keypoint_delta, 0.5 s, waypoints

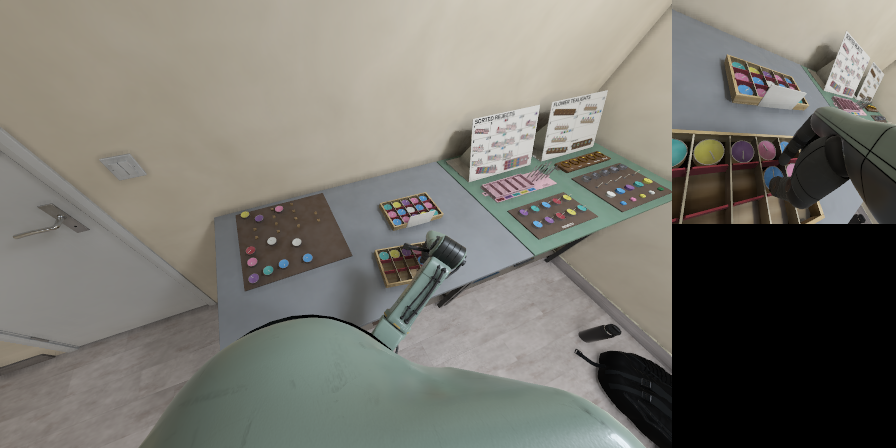R 331 733 424, 1 100 2, 45 -2 89, 10, tips 20 36 148, 20 77 150, 8 52 90, -14 48 80. Base. Head -20 52. Camera 1635, 0 79 62, 100 0 0

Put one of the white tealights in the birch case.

R415474513498499496498499506t500499500i500502500m500500500r500500500 B500500500 E500500
